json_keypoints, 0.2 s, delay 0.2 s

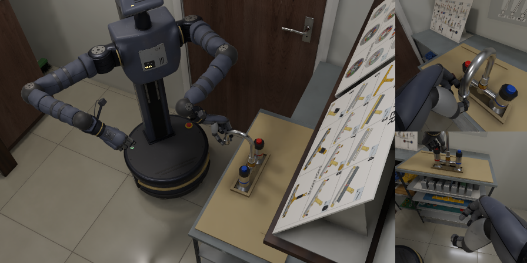R 458 -252 142, -23 44 -87, 88 47 0, 20, tips 15 22 124, 15 72 125, 6 43 74, -10 41 66, -21 39 59. L 665 98 168, 57 8 -82, 14 -99 0, 10, tips 14 -29 124, 15 -64 125, 7 -44 65, -10 -41 57, -22 -41 52. Base. Camera 1636 -370 1556, -59 21 -77, 41 91 -7
{"right": {"points": [486.2, -304.8, 245.7, 440.6, -261.4, 141.6, 476.2, -242.4, 141.7], "thumb": [14.9, 22.2, 124.2], "index": [14.9, 71.8, 125.2], "middle": [6.3, 43.2, 74.0], "ring": [-9.6, 40.6, 65.9], "little": [-21.0, 39.5, 59.3]}, "left": {"points": [596.1, 88.3, 265.7, 666.7, 83.2, 167.7, 662.7, 112.4, 167.7], "thumb": [13.6, -29.1, 123.8], "index": [15.4, -63.5, 125.3], "middle": [6.7, -43.7, 64.7], "ring": [-10.1, -41.4, 57.4], "little": [-21.8, -41.0, 52.5]}, "base": [0.0, 0.0, 0.000]}

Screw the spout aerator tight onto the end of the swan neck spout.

{"right": {"points": [486.4, -304.4, 245.4, 440.8, -260.9, 141.3, 476.2, -242.0, 141.4], "thumb": [15.0, 22.1, 124.2], "index": [15.0, 71.2, 125.2], "middle": [6.2, 43.6, 74.0], "ring": [-9.7, 40.8, 65.7], "little": [-21.7, 39.5, 59.7]}, "left": {"points": [603.9, 63.9, 265.8, 669.2, 87.9, 167.5, 659.6, 105.5, 167.4], "thumb": [14.0, -30.0, 123.8], "index": [15.5, -62.4, 125.2], "middle": [6.7, -43.7, 64.5], "ring": [-10.2, -41.4, 57.1], "little": [-21.9, -41.3, 52.7]}}
